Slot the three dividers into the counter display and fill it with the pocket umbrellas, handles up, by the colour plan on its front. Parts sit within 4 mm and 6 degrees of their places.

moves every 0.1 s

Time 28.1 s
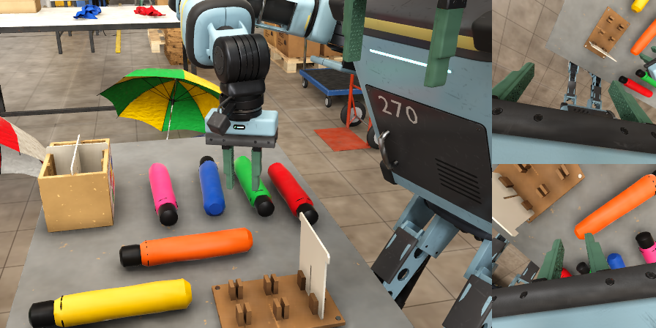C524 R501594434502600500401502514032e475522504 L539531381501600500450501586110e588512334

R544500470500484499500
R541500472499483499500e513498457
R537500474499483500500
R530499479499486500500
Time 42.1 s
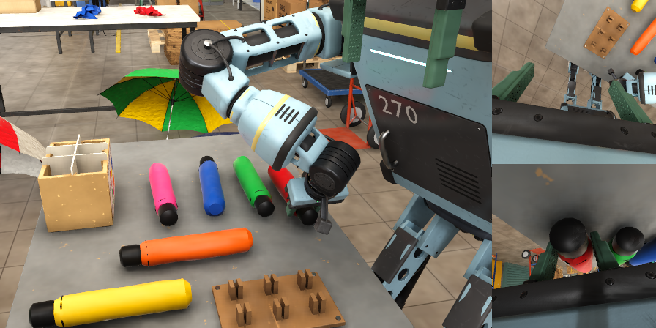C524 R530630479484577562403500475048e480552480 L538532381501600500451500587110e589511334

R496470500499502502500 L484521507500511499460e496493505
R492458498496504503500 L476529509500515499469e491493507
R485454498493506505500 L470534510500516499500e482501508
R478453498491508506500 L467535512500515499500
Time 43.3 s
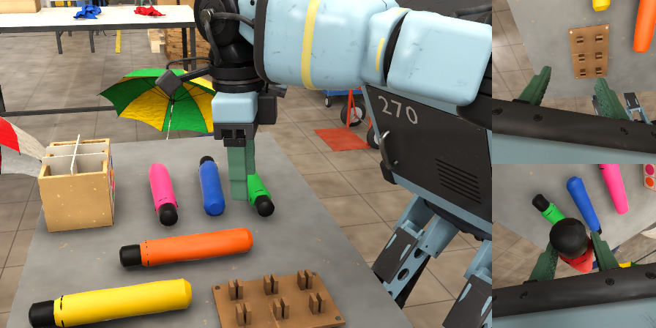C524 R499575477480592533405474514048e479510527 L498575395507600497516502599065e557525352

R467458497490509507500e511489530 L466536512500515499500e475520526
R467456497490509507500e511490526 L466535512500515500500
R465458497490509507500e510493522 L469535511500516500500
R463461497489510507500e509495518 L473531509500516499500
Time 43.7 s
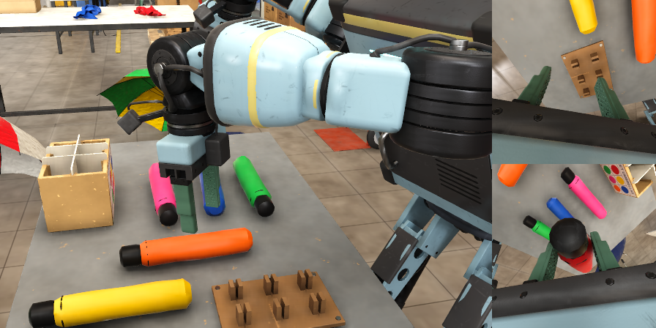C524 R484556476474594521411469532048e484506539 L484591401508600496539501592065e547534364

R461471497488510508500e506500516 L481524507500512499500
R460482497488510509500e503504514 L488514504500508500500
R459492497488511509500e501507511 L495507501500504501500
R459498497488511508500
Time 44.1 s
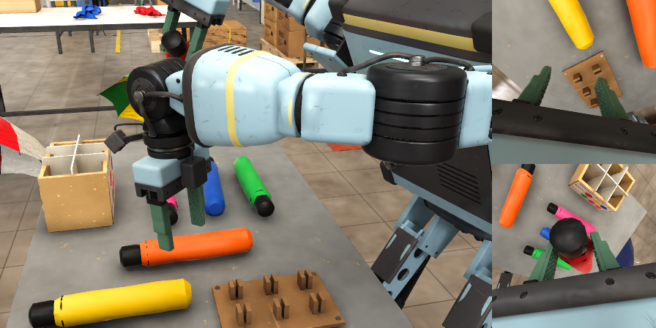C524 R466547474465593508421467552048e485507546 L478598403508600495551500586065e543539371

R459500497487511508500
R459500497487511508500
R459500497487511508500
R459499497487511509500
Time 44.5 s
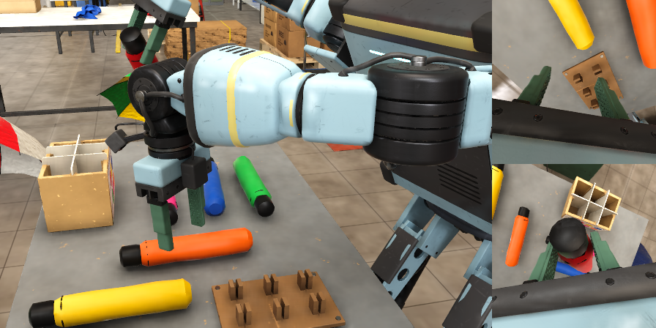C524 R448547473455589496436471571048e485513550 L478598403508600495551500586065e543539371

R459499497488511509500e499506503 L500500500
R459499497488511508500e499505502
R459499497487511508500e497507499
R459500497487511508500e497508500
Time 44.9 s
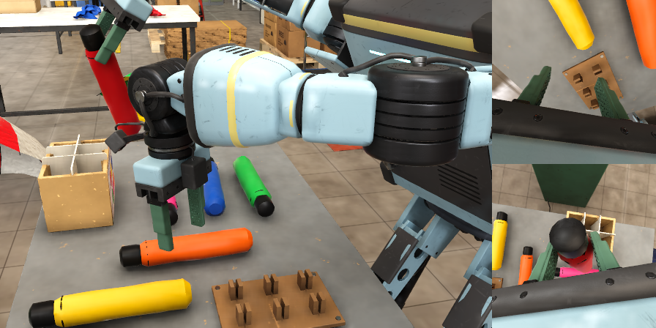C524 R430546473443581488452479585048e484516551 L478598403508600495551500586065e543539371

R459499497487511508500e496507497
R460499497487511508500e495506494
R464499497487510509500
R470499497488510508500
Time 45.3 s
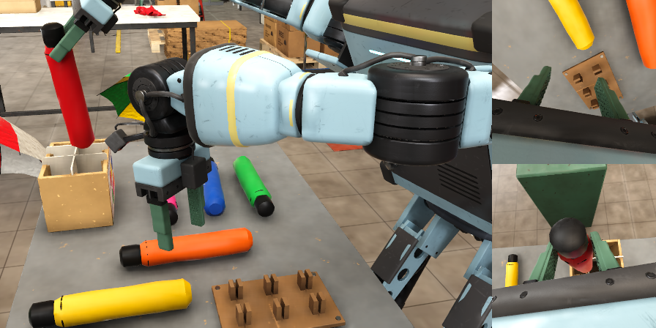C524 R412546472431570483469492595048e482519549 L478598403508600495551500586065e543539371

R479499498491508506500
R488499497494505504500
R495500498496502502500
hold
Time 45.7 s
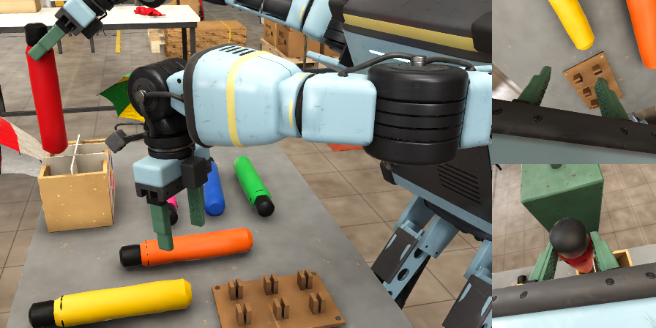C524 R405545471425564482478501598048e481521548 L478598403508600495551500586065e543539371

hold
hold
hold
hold
R500503500501500501500
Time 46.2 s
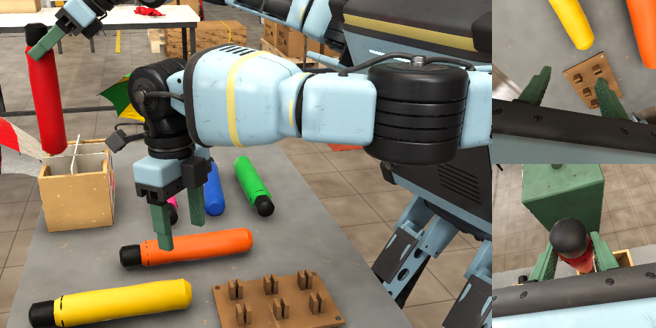C524 R405545471425564482478501598048e481521548 L478598403508600495551500586065e543539371

R500507500
R500511499501500500500
R500513500
R500516500
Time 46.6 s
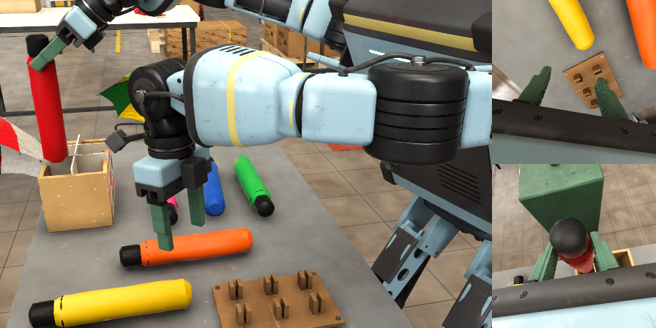C524 R405551471425564483478500598048e481523548 L478598403508600495551500586065e543539371

R501519500
R501524500e499506501
R500527500e499506501
R500533500
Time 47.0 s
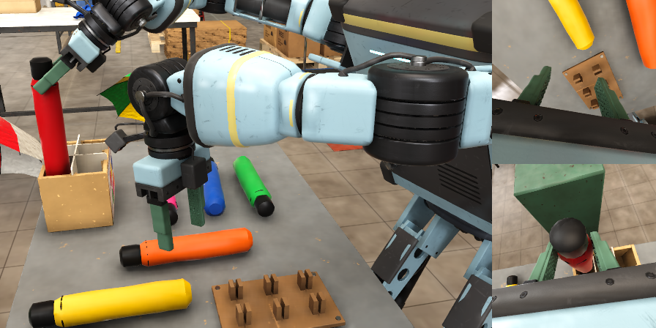C524 R405562471425564483478500598048e480526549 L478598403508600495551500586065e543539371

R501537500
R501537500
R500534500
R500527500
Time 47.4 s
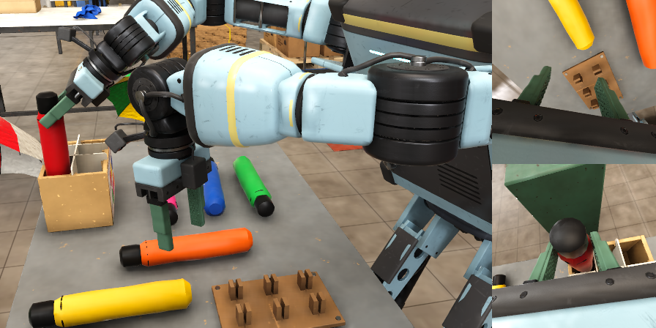C524 R405578471425564483478500598048e479532549 L478598403508600495551500586065e543539371

R501519500e499504499
R501512500
R500507500500500500510
R500504500
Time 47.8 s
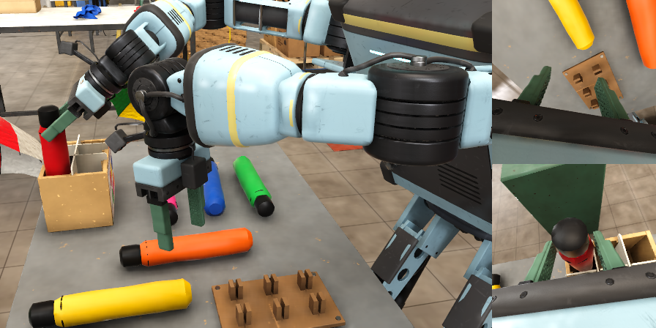C524 R405583471425564483478500598058e479534548 L478598403508600495551500586065e543539371

hold
hold
hold
hold
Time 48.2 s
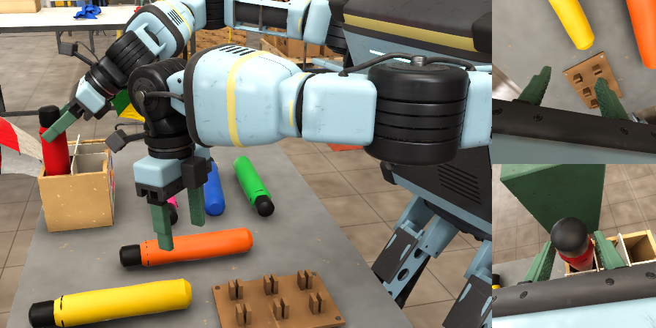C524 R405583471425564483478500598058e479534548 L478598403508600495551500586065e543539371

hold
hold
R500493500
R500484500
R500471500
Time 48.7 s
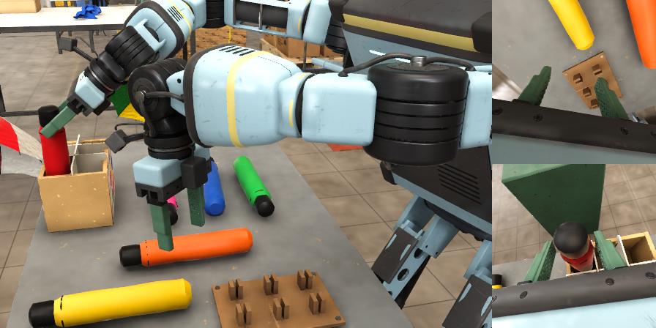C524 R405580471425564483478500598058e479533548 L478598403508600495551500586065e543539371

R500460500
R500454500e504480501
R500456500501500500507
R500467500
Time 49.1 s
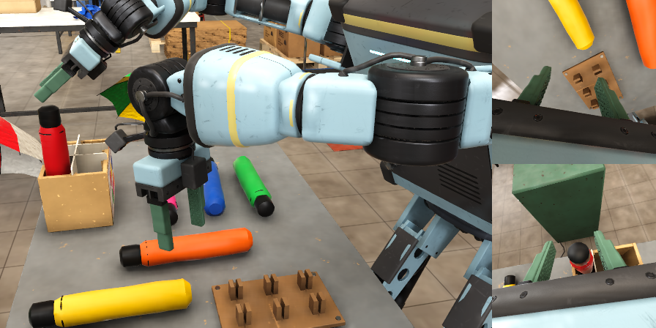C524 R405561471425564483478500598058e480526549 L478598403508600495551500586065e543539371

R500479500
R500491500
hold
R500499500
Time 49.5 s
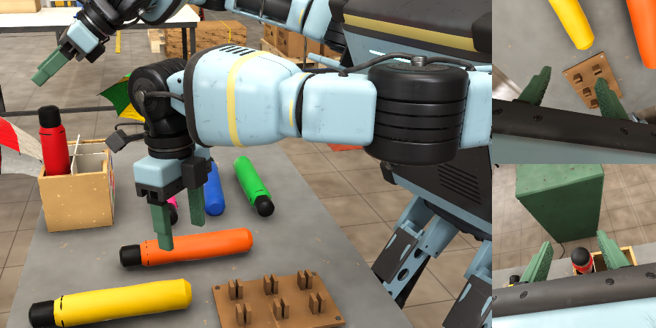C524 R405556471425564484478499598065e481524548 L478598403508600495551500586065e543539371

hold
hold
hold
B500500498
B499500490
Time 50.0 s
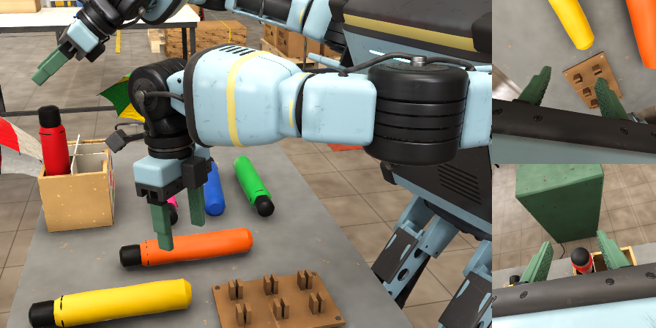C524 R405556472425564484478499598065e481524549 L478598403508600495551500586065e543539371

B499500480
B499500469
B499500460
B498499451
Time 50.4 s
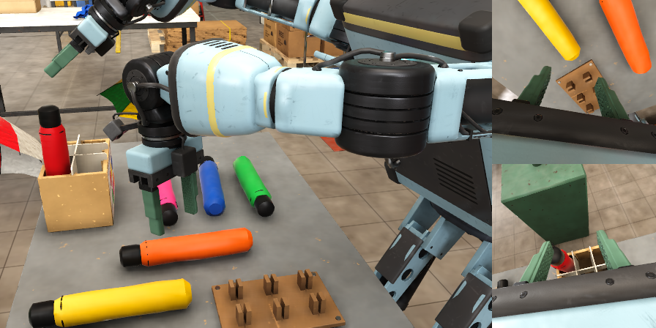C524 R407556489424564490487499599065e489524559 L473598414507600495558500581065e535539377

B497499443
B497500436
B497500431
R500500499 B497500427
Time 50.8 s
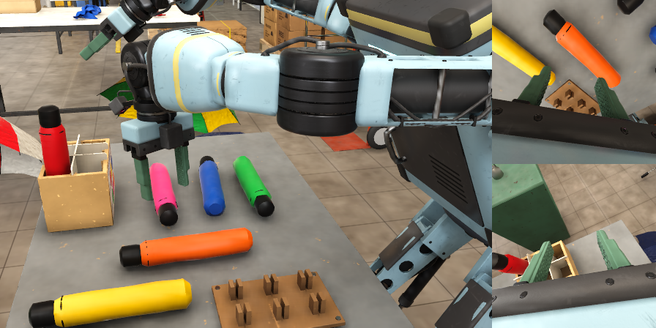C524 R415556527423564505506499600065e509524580 L466598440506600493573500569065e519539392

B497500423
B497500421
B497499422
B497499423
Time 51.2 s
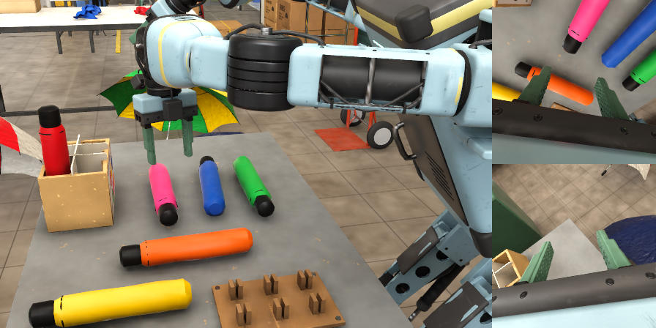C524 R435556570427564523530499596065e539524599 L464598474504600492587500549065e504539414

B497500426
B497500430
B497500436
B498499442
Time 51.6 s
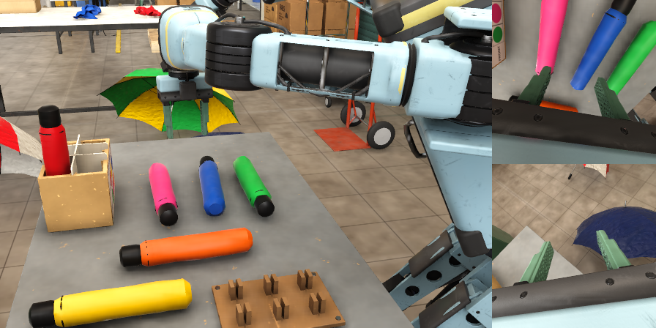C524 R462556604433564538549499587065e570524610 L470598504503600491596500529065e496539437

B498499449
B498500458
B499500468
B499500478
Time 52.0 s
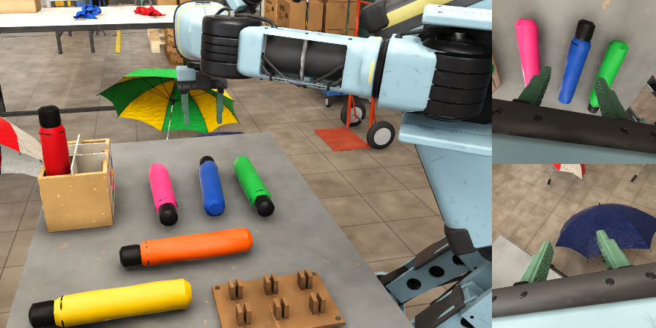C524 R482556622439564547560499580065e590524613 L476598522501600491599500516065e493539452

B499500489
hold
hold
hold
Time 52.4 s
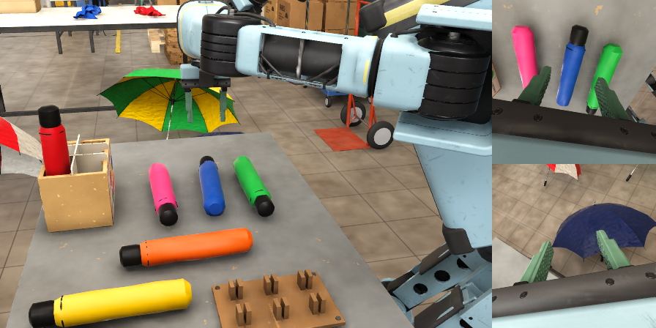C524 R485556624440564548562499578065e592524614 L477598524501600491599500515065e493539454

hold
hold
L500505500
L500513500
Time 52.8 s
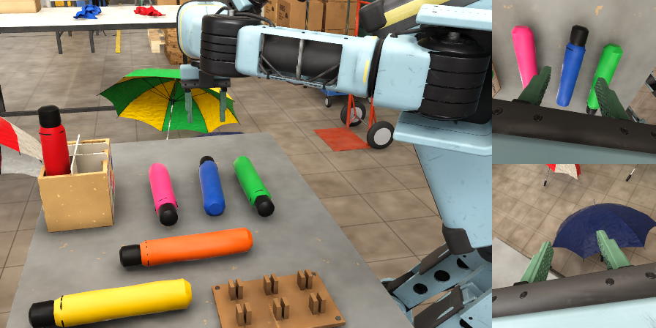C524 R485556624440564548562499578065e592524614 L477599524501600491599500515065e493539454

L501524500
L501533501
L501538501
L501536500
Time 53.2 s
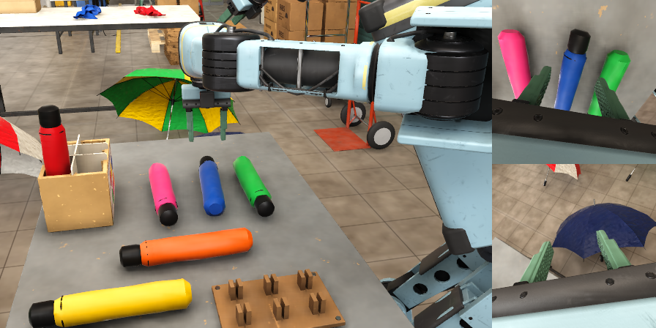C524 R485556624440564548562499578065e592524614 L478612525501600491599500515065e494547455

L500527499500500500500
L500516500e502506502
L500507500e501500502
hold
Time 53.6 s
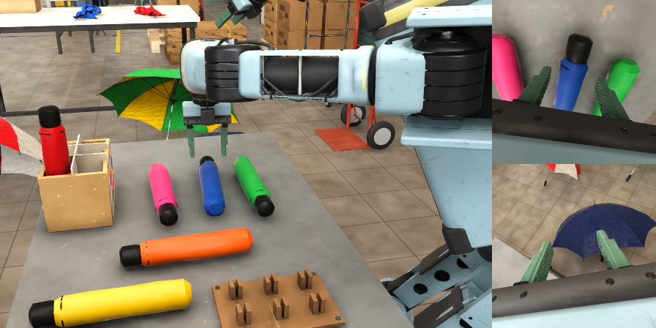C524 R485556624440564548562499578065e592524614 L478620524501600491599500515065e495551456

hold
L500500500
L500501500
L500506500
L500513500500500499500
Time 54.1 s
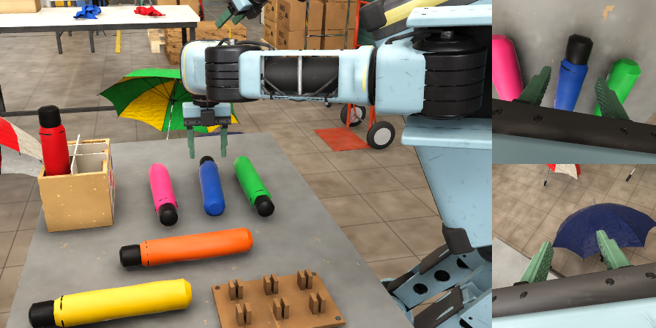C524 R485556624440564548562499578065e592524614 L478622524501600491599500515065e495551456

L500522500
L500528500
L500524500
L500516500501500500460
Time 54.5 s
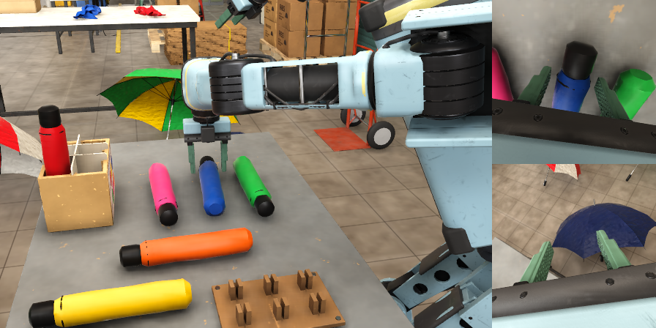C524 R485556624440564548562499578065e592524614 L478632524503600491599499515065e497558457

L500508500501500500460
L500503499500500500460
L499500500500500500460
L499500500500500500490
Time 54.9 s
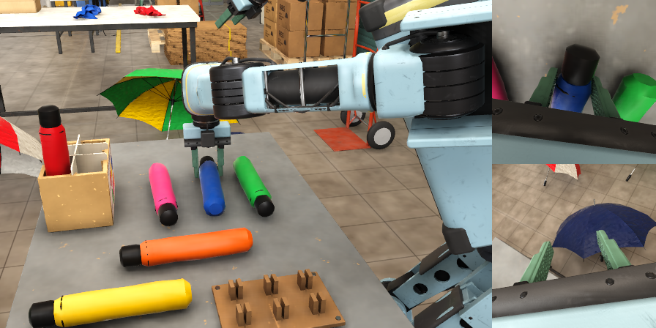C524 R485556624440564548562499578065e592524614 L478634524503600492599498515048e497559457

L500500500500500501490
L500500500500500501490
hold
hold
L500493500
